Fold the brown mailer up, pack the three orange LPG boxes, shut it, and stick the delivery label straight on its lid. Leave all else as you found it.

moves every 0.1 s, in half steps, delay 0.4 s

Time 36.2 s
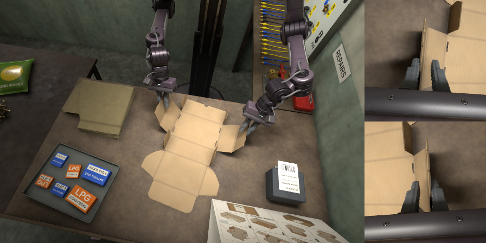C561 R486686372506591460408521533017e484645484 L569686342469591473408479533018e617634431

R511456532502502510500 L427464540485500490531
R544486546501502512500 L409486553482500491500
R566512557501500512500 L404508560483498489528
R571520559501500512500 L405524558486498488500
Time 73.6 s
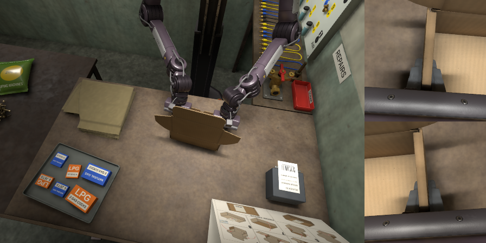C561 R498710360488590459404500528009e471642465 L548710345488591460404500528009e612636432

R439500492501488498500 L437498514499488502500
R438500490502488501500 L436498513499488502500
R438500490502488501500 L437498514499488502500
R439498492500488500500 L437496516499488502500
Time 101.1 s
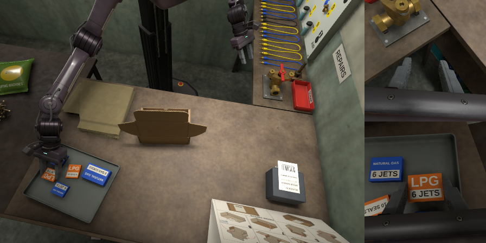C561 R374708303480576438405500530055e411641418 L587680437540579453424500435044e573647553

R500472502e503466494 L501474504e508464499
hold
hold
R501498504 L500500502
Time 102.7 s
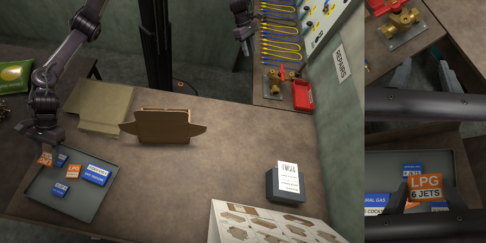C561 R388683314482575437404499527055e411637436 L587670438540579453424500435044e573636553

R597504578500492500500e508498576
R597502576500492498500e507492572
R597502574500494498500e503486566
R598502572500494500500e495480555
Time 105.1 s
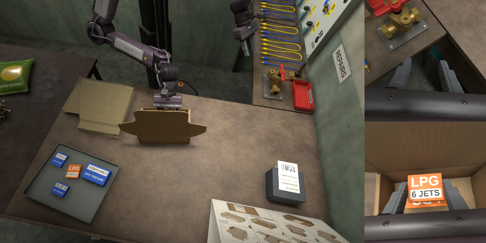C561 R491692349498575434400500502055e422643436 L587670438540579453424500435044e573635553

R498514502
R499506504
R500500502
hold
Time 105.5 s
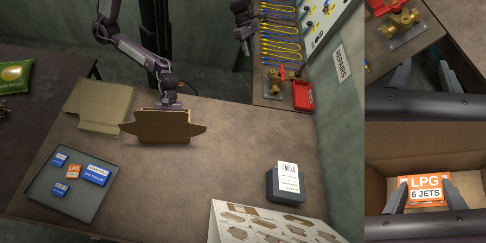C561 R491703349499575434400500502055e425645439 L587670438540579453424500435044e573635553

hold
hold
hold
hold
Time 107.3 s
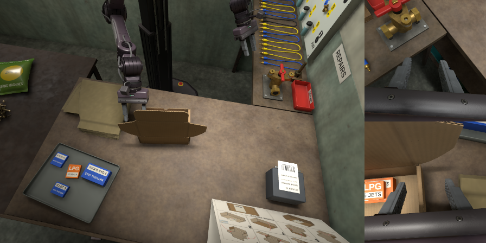C561 R448685352499584445400501502062e436646471 L587670438540579453424500435044e573636553

R410524427514502500500
R415522422512500500500
R417522422512500500500
R417520422512502500500
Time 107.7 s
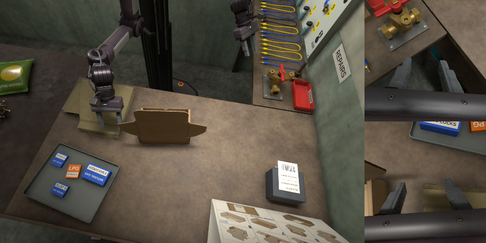C561 R428689342499588453400501503062e448651451 L587670437540579453424500435044e573636553

R419520422510502503500
R426520427510500503500
R440514445508500501500
R455508464504500501500
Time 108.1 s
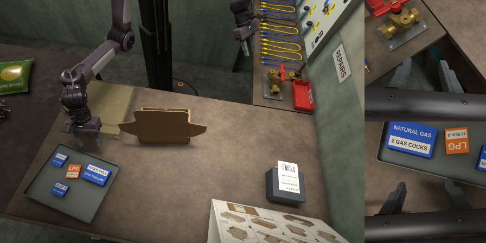C561 R410695324500593462400501503062e437646427 L587670437540579453424500435044e573635553

R476502485
hold
R501498504500502502500
hold
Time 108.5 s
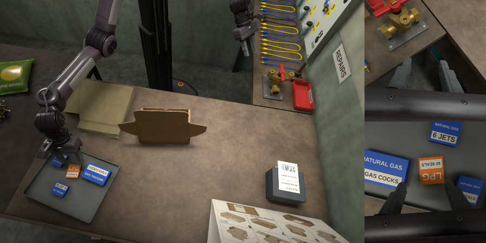C561 R396699310500595469400501503062e426634410 L586670437540579453424500435044e573635553

hold
R499512496500500500496
R499528492500498500495
R501536490
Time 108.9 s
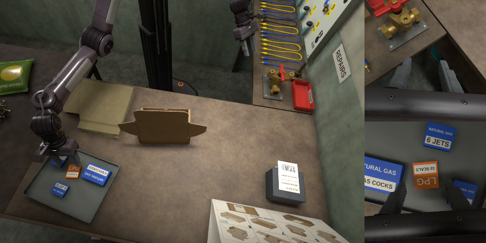C561 R396699310499595469400500504062e425633409 L587670438540579453424500435044e573635553

R501534490498500500500
R499532492
R499524494
R500512498
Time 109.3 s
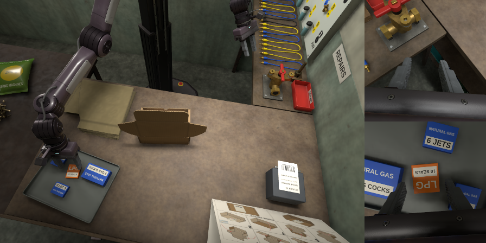C561 R396706308500595469400500503060e424631406 L587670437540579453424500435044e573635553

hold
hold
R501498504500500500490
hold
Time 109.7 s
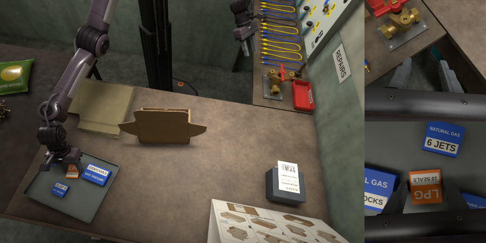C561 R396711306499595469400500503057e424627402 L587670437540579453424500435044e573635553

hold
hold
hold
hold
hold
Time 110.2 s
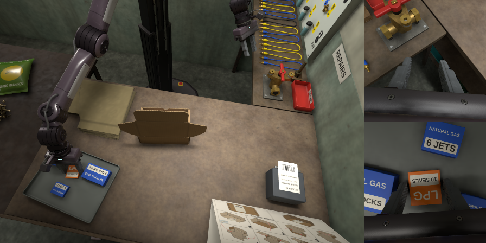C561 R396711306499595469400500503057e424627402 L587670437540579453424500435044e573635553

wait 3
R503496504
hold
hold
R501496504
hold
R501492504
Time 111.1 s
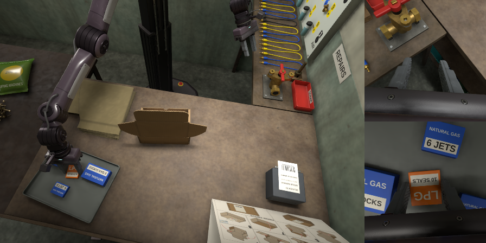C561 R396711306499595469400500503049e424627402 L587670437540579453424500435044e573635553

R501470504
R503446506
R516426518
R533420538
R554442561
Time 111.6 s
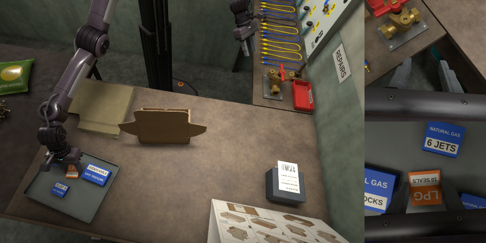C561 R396707306499595469400500503049e424628403 L587670437540579453424500435044e573635553

R573468581
R580482588
R580482588
R580482586
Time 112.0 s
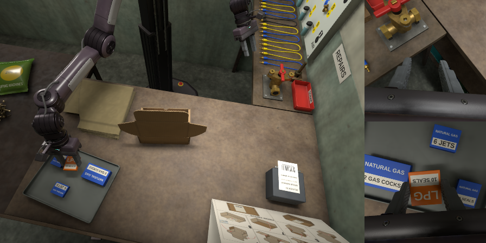C561 R403694314499595468400500503049e430638414 L587670437540579453424500435044e573635553

R582484588
R584484586
R586484584
R593488577
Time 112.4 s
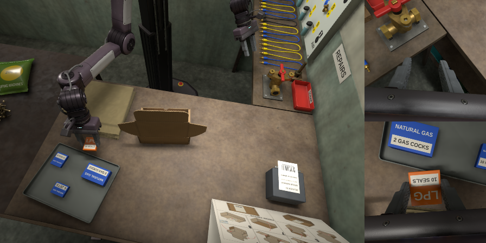C561 R420690333499595468400500503049e446649431 L587670437540579453424500435044e573635553

R600492568
R606498555
R608502542
R609504534500498498500
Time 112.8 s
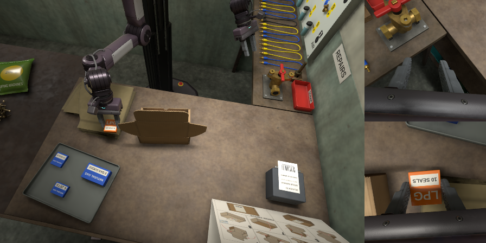C561 R442686352499595468400500503049e458651449 L587670438540579453424500435044e573635553

R605506529
R584508523502498498500
R559506516
R531502508
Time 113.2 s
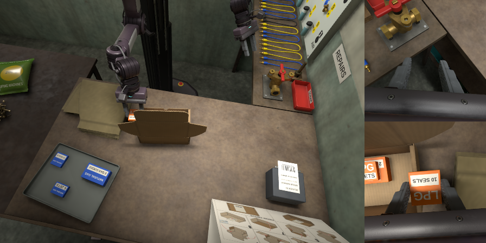C561 R465686361499595468400500503049e447650462 L587670438540579453424500435044e573635553

hold
R500500502
hold
R500502502
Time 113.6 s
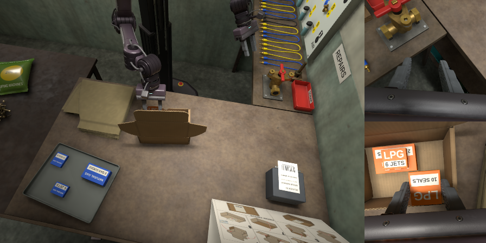C561 R476687364499595469400500502049e439649459 L587670437540579453424500435044e573635553

R500520500
R498542500
R498560500
R498572500e435482464
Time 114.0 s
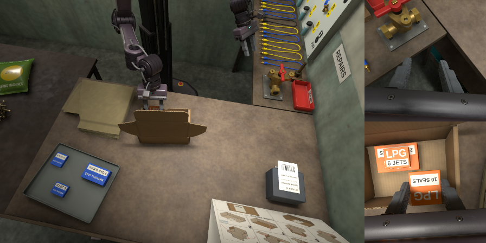C561 R476688364500595469400500502049e439649460 L587670438540579453424500435044e573635553

R498568500
R498556502
R501540504
R501526504500498500511
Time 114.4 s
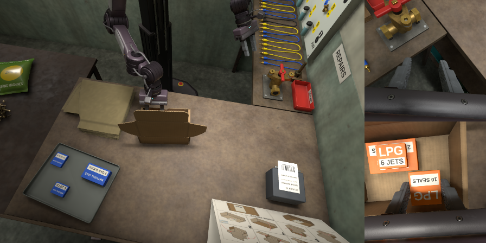C561 R476700364499595469400500502049e427646454 L587670438540579453424500435044e573635553

R500514502
hold
R500500502
hold
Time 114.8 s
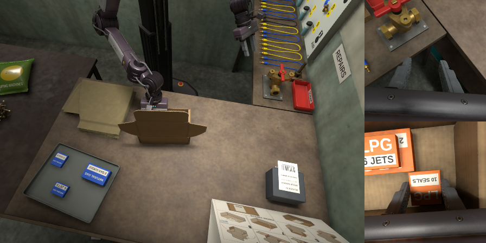C561 R476711364499595469400500502049e422644450 L587670438540579453424500435044e573635553

hold
R498498502
hold
hold
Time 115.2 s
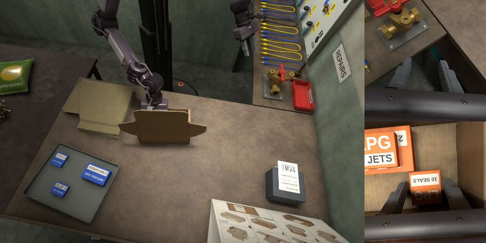C561 R476711364500595469400500501060e422644450 L587670438540579453424500435044e573635553

hold
hold
R498500500
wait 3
R500478500
R500452502
R500426502
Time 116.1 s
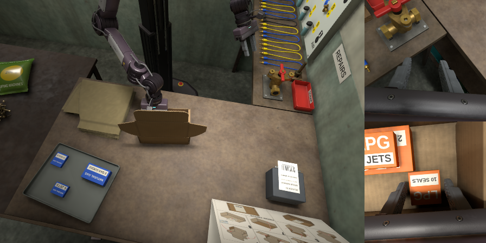C561 R476711364500595469400500501060e422644450 L587670438540579453424500435044e573635553

R498410500498500500496
R496408488492500501500
R495418474488502500490
R493442465484502500500
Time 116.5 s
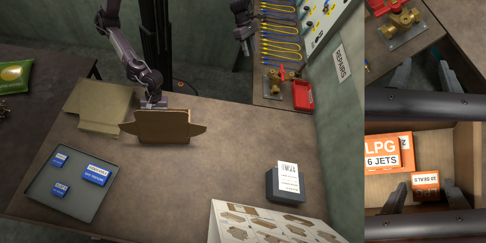C561 R476699364500595469400500501060e426646454 L587670437540579453424500435044e573635553

R495466462482500500500
R495486476488500502500
R497496494496500501500
R500498502
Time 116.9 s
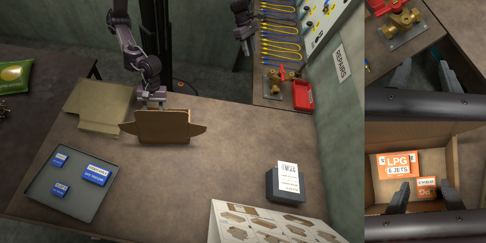C561 R476685359500592461400500502050e433648455 L587670438540579453424500435044e573635553

hold
hold
hold
B500501498
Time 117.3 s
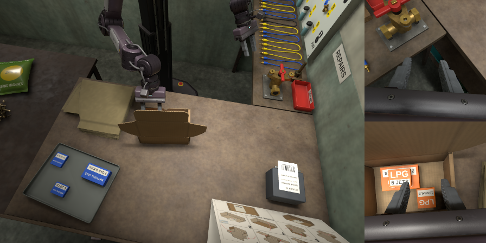C561 R475683355499590456400500502050e427646452 L587670438540579453424500435044e573635553

B501502491
B502504480
B503506469
B504508460
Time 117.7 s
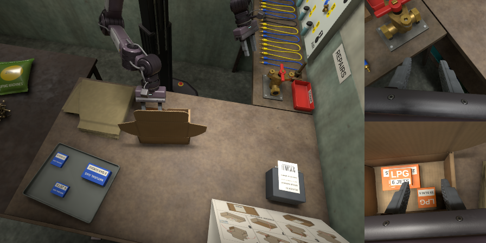C561 R475683356499590456400500502050e427646452 L587670437540579453424500435044e574635553

B505510452
B505511444
B506512437
B507513431
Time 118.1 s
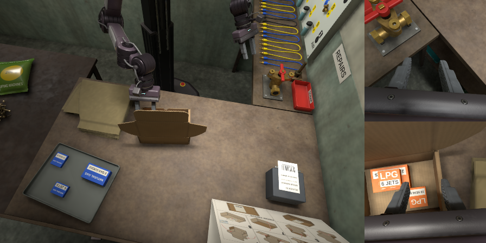C561 R465683358495590457401500511050e426646458 L584670429536579450418500442044e581635545

B508514427
B508515425
B508516423
B508515423
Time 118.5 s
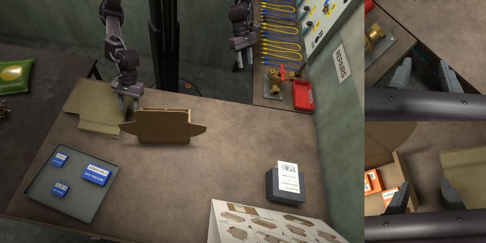C561 R441683367486590459405500532050e425646471 L573670411524579443408500461044e594635528

B508515423
B507514426
B507514430
B507513436
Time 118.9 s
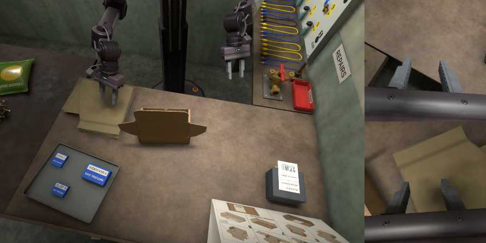C561 R422683380478590462414500551050e428646487 L559670395511579439402500481044e605635502

B506511442
B505510449
B504509457
B503507467
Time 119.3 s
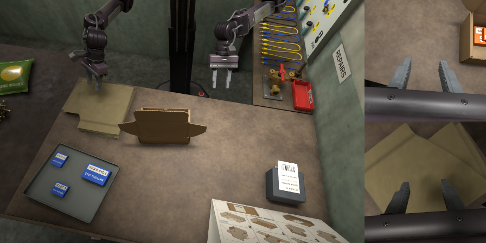C561 R404683398470590468427500569050e434646501 L542670383498579438400500503044e610635477

B502504477
B501502487
hold
hold
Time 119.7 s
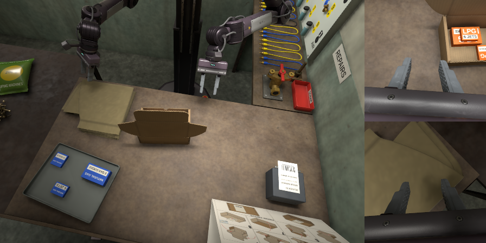C561 R395683411466590473438500579050e439646509 L529670377489579439402500518044e610635461

hold
hold
hold
E512500
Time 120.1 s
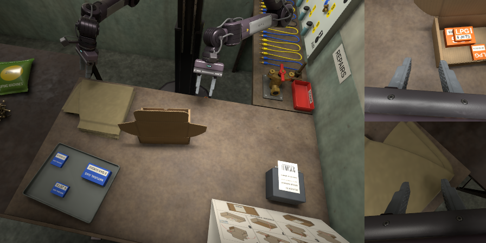C561 R394683413465590473439500579050e440646511 L527670377488579440402500519044e609635459

E538500
E572500
E604500
E626500
E635500
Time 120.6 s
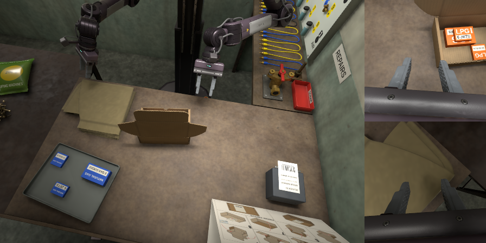C561 R394683413465590473439500579050e440646511 L528670377488579440402500519044e609635459

E629500
E610500
E579500
hold
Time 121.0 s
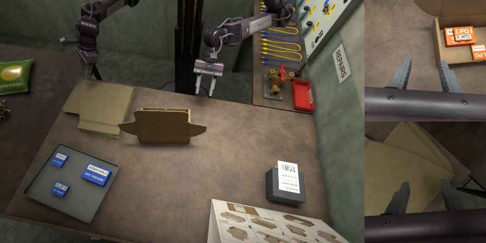C561 R394683413465590473439500579050e440646511 L527670377488579440402500519044e609635459

hold
hold
hold
hold
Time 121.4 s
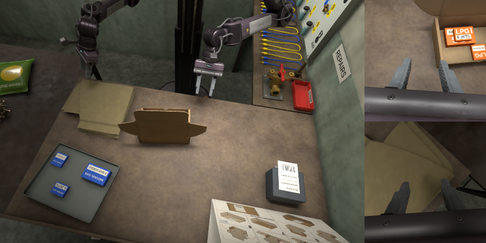C561 R394683413465590473439500579050e440646511 L527670377488579440402500519044e609635459

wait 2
R515484485496478508500 L504494494498510498500
R528470466493454516500 L505488486494522494500
R536462460491442521500 L507486482494528492500
R540460456489438521500 L507484478492530492500
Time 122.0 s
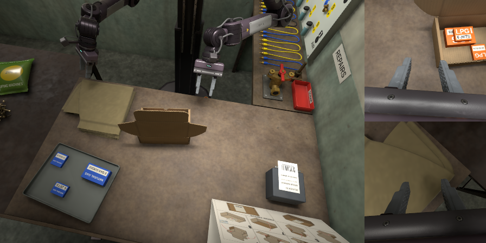C561 R394683413465590473439500579050e440646511 L528670377488579440402500519044e609635459

R542462456489438523500 L509486475492532492500
R543460454489438523500 L509484475492532492500
R546460455491436523500 L509484477494532492500
R546458455491436521500 L511484477494532492500
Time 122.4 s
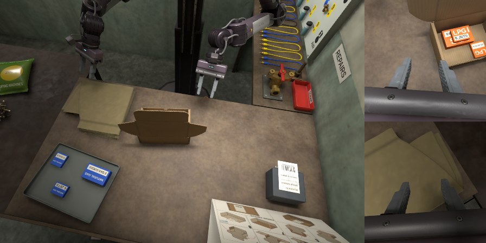C561 R401675404468583454413493549050e429642516 L529667372480577439408506538044e604640466

R546458457489438521500e451478481 L509484477492532492500
R546458457489438523500e449476477 L511486477491532490500
R548460459489436523500 L511484479492532492500
R548462461489436521500 L511484479494532492500
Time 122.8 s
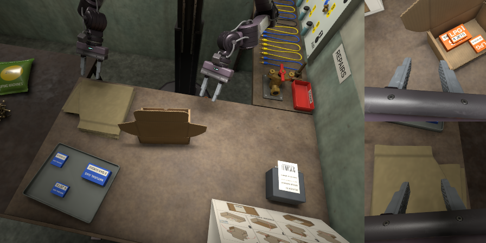C561 R412666392484573434403477498050e417636515 L531664366468574441422515561044e599642464

R546462461491438521500 L509484477494532492500
R548460461491438523500 L509484477492532492500
R546460463489438523500 L509486479492532492500
R546460465489436521500 L511484479492532492500
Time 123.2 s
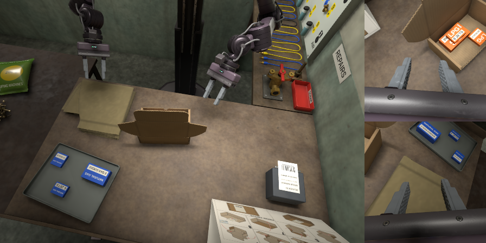C561 R421658384504567426417461461050e406631509 L533661361460573445439523576044e602640456

R550462467491436521500 L509484479494532492500e519470453
R554462467491440521500 L507488478494532492500e525460449
R568464466491444519500 L507490474496532492500e523456445
R586466467491452517500 L505492474500532494497e515454439
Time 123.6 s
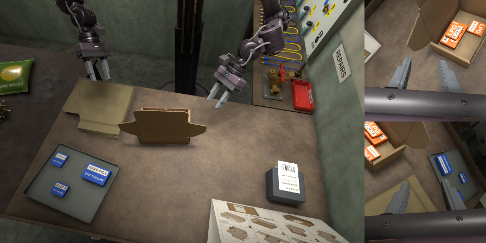C561 R433649374531565430457444429050e397625495 L535657355450573453464532588044e606635447

R601474470495470510500 L500498472506530496500e500456430
R613482476498488504500 L494506470512526495495e484458423
R617486479500496502500 L488514471518520497500e470460422
R613488482 L480518473522512499500e460462424
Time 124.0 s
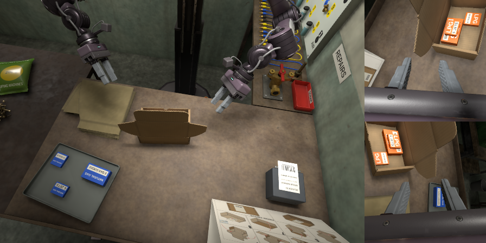C561 R446642367547566441492436423050e396622475 L535656350445575463485535593044e610626436

R609490484 L479520479524506499500e458466434
R603490484 L481518485520502499497e461470446
R582490489 L485514491516500499500e468476460
R558492495 L490510495512500499500e472482469
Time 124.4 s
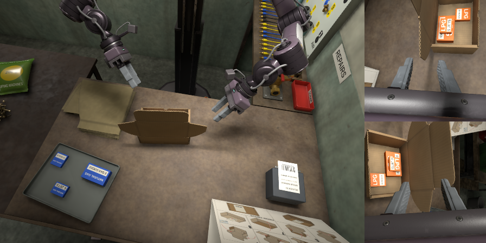C561 R472639361548567444499436423050e405626459 L533659343442579482501522597039e605617420

R528496500 L494504498
hold
L496498504500498498500
hold
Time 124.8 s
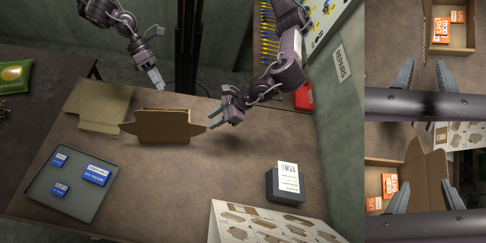C561 R492638358548567444499436423050e415627448 L530663339442581494502508600036e599612411

R498498502 L498498502500500500500
L500498502
hold
hold
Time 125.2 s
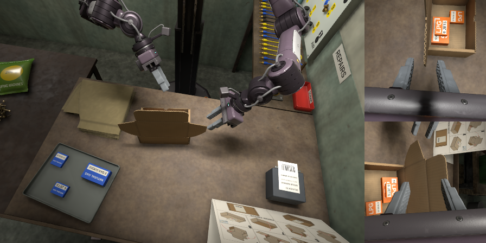C561 R491638358548567444499436423050e416627448 L529663339442582494501508600036e599612410

L498496504
R496498504 L498496506
hold
L498498504
hold
